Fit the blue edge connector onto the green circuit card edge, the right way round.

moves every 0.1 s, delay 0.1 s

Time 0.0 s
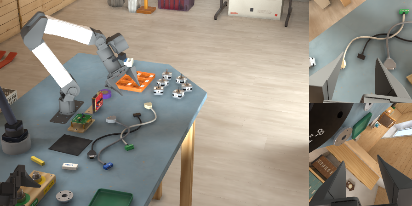C527 R423704515589528535489438578075 L476708680546581464416527453075

hold
L497501490502503502500
L492502475506507504490
L487502461511513507500
L484502452516517508492
L483505448521521508500
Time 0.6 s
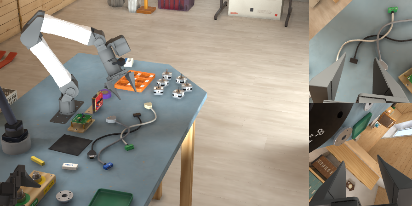C527 R423704515589528535489438578075 L473709669535588467409524467057

L481509447524524508493
L483512450527526507500
L485513453528528504492
L487514458528529501500
L488515462527529498495
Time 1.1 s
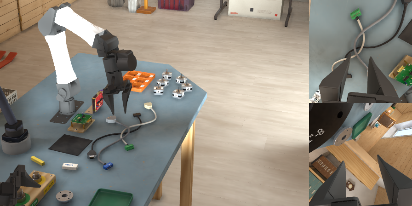C527 R423704515590528535489438578075 L466714645515599497403516519042

L490516467527530496500
L493518472526531493500
L495520478524530492500
L497521485520528491500
L499516492514520493500
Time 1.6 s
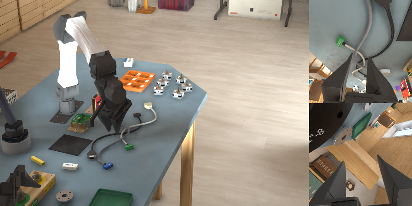C527 R423704515589528535489438578075 L463722631530591528427503568037

L500508496507510496500
hold
L500501499
L500501499500500500483
L501506499500499500500
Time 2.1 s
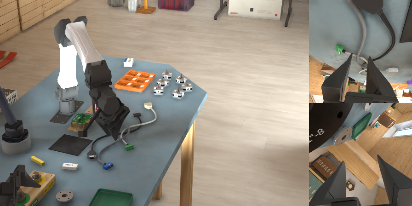C527 R423704515589528535489438578075 L463725630538587532436500577037

L501514499500497500500
L500519498500497500500
L499518499500498500500
L499512500
L500507501
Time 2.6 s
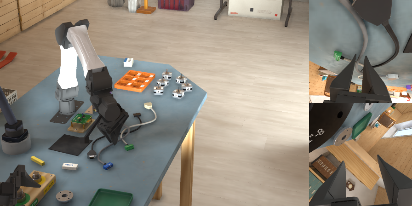C527 R423704515589528535489438578075 L463731629538587533433500575020

hold
L499502500500500500480
hold
L500502501
hold
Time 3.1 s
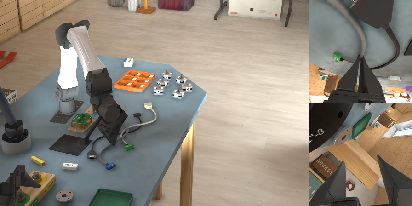C527 R423704515589528535489438578075 L464732629538587533433501575005

hold
hold
L497482504
L494463508
L493449510498500499500
L490448510496500498500
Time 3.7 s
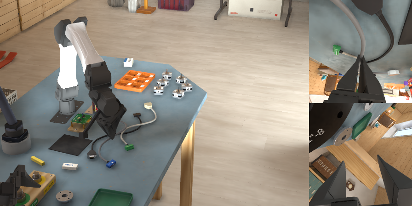C527 R423704515590528535489438578075 L462724631537587533433500575005

L483452507496501497500
L475456501496503498500
L467464489497507498500
L463472478498513499500
L460483467499521499500
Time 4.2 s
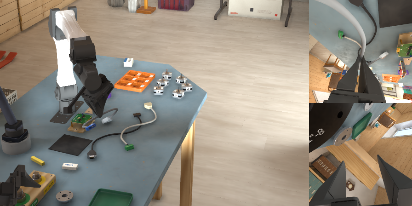C527 R423704515589528535489438578075 L451703630543587526439506579005

L460490462500527500500
L460496463502531500500
L462498467503534500500
L466499473503535499500
L471499479503535499500
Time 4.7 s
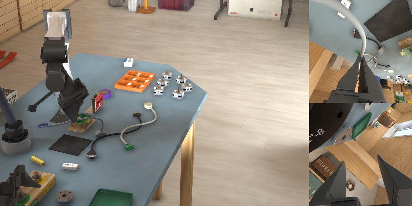C527 R423704515590528535489438578075 L433700613549587504484504599005

L479498483502535499500
L485499487502535499500
L491499491501535499500
L497498494500535499500
L504497495498535499500
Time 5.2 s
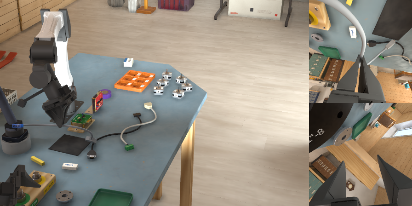C527 R423704515589528535489438578075 L425701607545587480542499591005

L512497497498535499500
L522497499498535499500
L529497500499535499500
L536497501499535499500
L543498501499535499500
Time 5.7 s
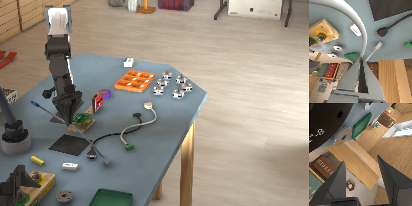C527 R423704515589528535489438578075 L433700607525587458586500551005

L551498501498535499500
L556498501498535500500
L557501502498535500500
L553507506498533499500
L538517513498528499500
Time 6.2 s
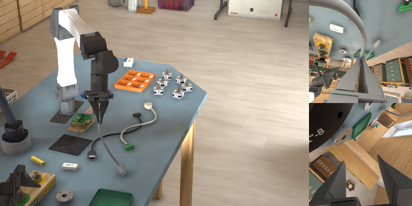C527 R423704515589528535489438578075 L457701609497587451600501494005

L523526517499523500500
L507533516499515500500
L495537513499509500500
L489540510
L487538506
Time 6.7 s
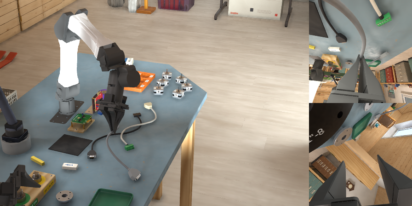C527 R423704515589528535489438578075 L463716616483587453594500465005

L490535504
L492532502499500500519
L496520501
hold
L499503500
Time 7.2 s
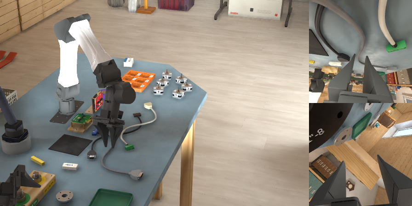C527 R423704515590528535489438578075 L459731618483586452594500465024

hold
hold
L498502501
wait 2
L497490503505491504500
L495478506510482508500
L495473509513475510500
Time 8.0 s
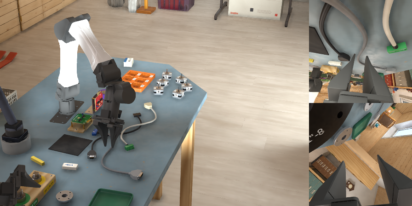C527 R423704515589528535489438578075 L459729619483588455596504472024

L495475512514474510505
L493480515514474509500
L490484516514473509505
L490490519514473508500
L490492520513473507505
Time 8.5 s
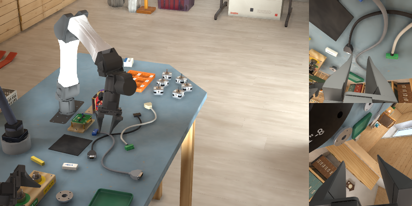C527 R423704515589528535489438578075 L455719626484594469595523520034

L492494521513472506500
L492495522513472506504
L491499523514472505500
L490503524514472505505
L489505523514472504500
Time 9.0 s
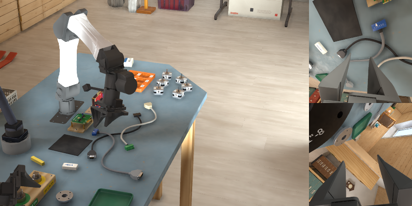C527 R423704515589528535489438578075 L450718636485597483572522565048

L490507522514472503500
L490509521514472502500
L491513519514472502500
L492516515512476501500
L493517511510482500500
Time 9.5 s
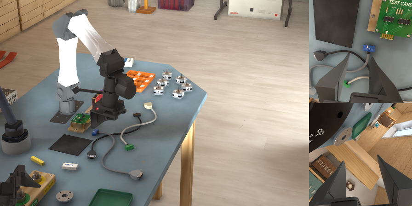C527 R423704515590528535489438578075 L445723645483599499533507594048

L495513507506490500500
hold
hold
hold
L502506504506501495495
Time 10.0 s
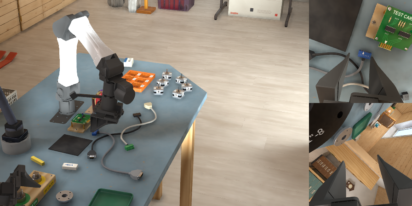C527 R423704515589528535489438578075 L443726647483599503522500598048

L504511508511503491500
L503514507510503492500
L501515504505502496500
L500511502502501499500
hold
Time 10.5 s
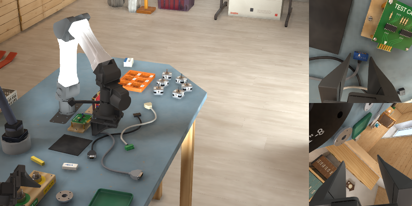C527 R423704515590528535489438578075 L444732650492599515524487596043

hold
L499501500500500500460
L499501500500500500460
L500501500501500500463
hold
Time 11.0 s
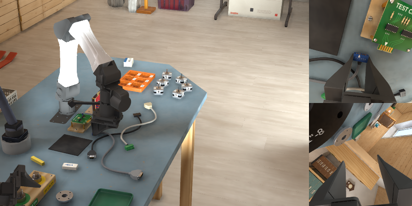C527 R423704515589528535489438578075 L444732650492598516524487596031

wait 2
L499493504499502503500
L499485509498504506500
L498482514497506508500
L497484517497506508500
L494490516498505506500
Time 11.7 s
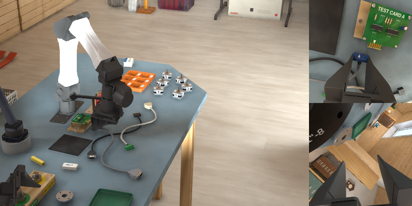C527 R423704515590528535489438578075 L443728654485598514531491595031

L493495512
L494498508
L497498504500500501500
hold
hold
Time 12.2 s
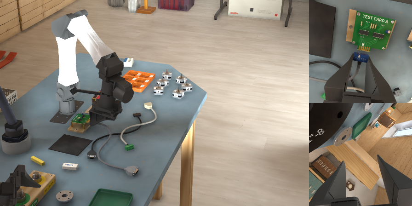C527 R423704515590528535489438578075 L441726658482597513534494594031

L497499503499500501500
L495498504499499501500
L494498505
L495499504500499501500
hold
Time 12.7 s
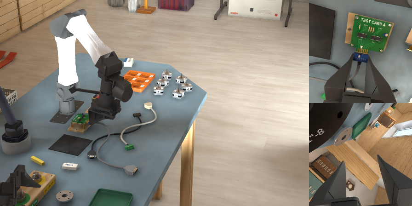C527 R423704515589528535489438578075 L440725659481598512533495594031

hold
hold
L496499502500499501500
L494498503500498502500
L488496506502498505500
L479494510504499508500
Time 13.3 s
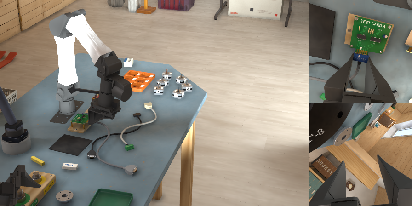C527 R423704515590528535489438578075 L440726659481598511532495595031

L470490515506498513500
L460487520508499517500
L451482525511498522500
L441478530514498527500
L431472534517497532500
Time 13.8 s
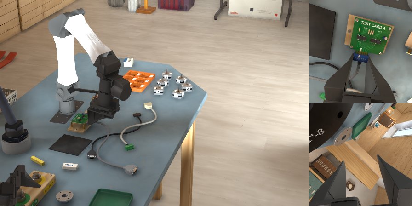C527 R423704515589528535489438578075 L438726659481598511532495595031

L423467539519497537500
L414461543522496541500
L410455545524495544500
L410453544525494545500
L410453544
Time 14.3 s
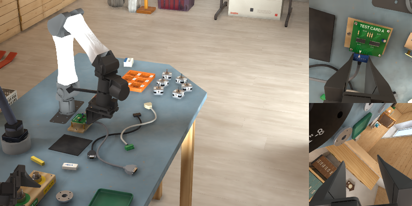C527 R423704515590528535489438578075 L437726661481597512533495594031

hold
hold
L422462537521494539500
L433470531517495533500
L445478525514496527500
L457485519511497521500
L470491512507498515500
L484496505504499508500
L499500498501499502500
L511502491498499496500
L513502490497499495500
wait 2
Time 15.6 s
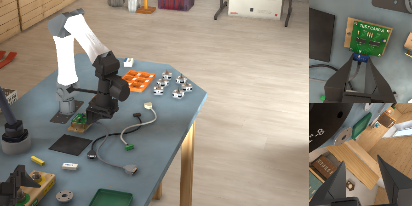C527 R423704515590528535489438578075 L438726659482598511532495594031

L504500495498500498500
L499499499500500501515
L499499500
hold
hold
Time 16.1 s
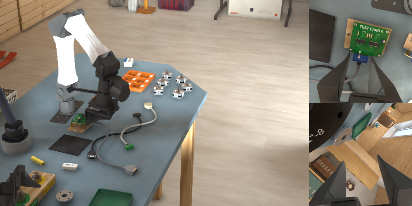C527 R423704515589528535489438578075 L437725660481597512533495594046

L501497499
L503487498499500499500
L506475497497500497511
L511464494493500493500
L515459494489500489512
L518460493489501488500
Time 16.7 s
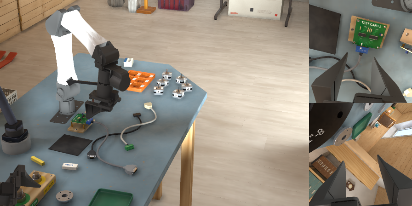C527 R423704515590528535489438578075 L441716658487599506533498595066

L517466494491501490500
L511479497495501494500
hold
hold
L500498500
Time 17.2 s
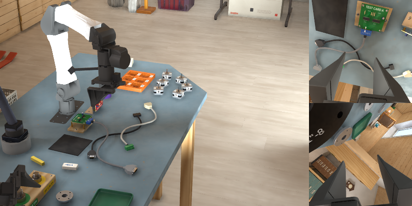C527 R423704515589528535489438578075 L446705656499600496534504594067

hold
hold
hold
hold
hold
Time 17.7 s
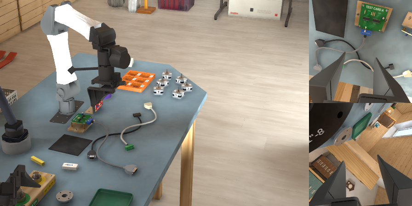C527 R423704515589528535489438578075 L446705656499600496534504594067

hold
hold
hold
hold
hold
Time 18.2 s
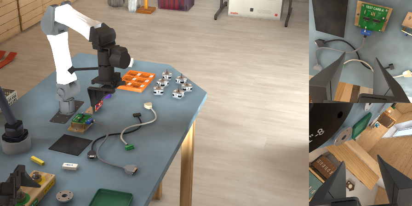C527 R423704515589528535489438578075 L446705656499600496534504594067

done
